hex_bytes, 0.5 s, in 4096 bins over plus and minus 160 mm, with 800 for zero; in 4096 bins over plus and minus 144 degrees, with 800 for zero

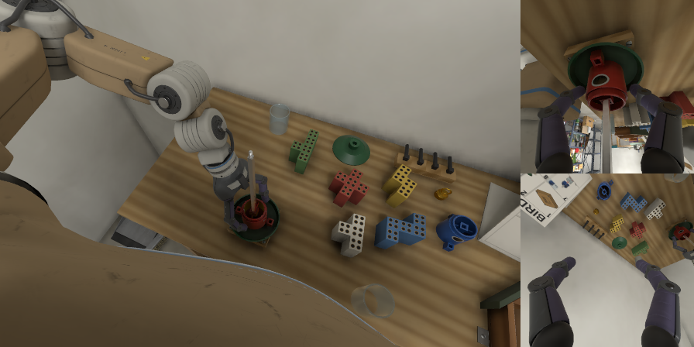R 437 163 188, -10 94 33, -95 0 -30, 92, tips 0 -57 146, 0 52 147. L -15 528 203, 35 90 -26, 59 0 81, 68, tips 0 42 146, 0 -42 147. Base. Head 23 60. Camera 595, 0 87 50, 100 0 0

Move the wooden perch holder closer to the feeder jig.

7E97FA7BF8008008008508008A08018007527FF84C8474F97E88057D168B80080080080080E801800800800800800
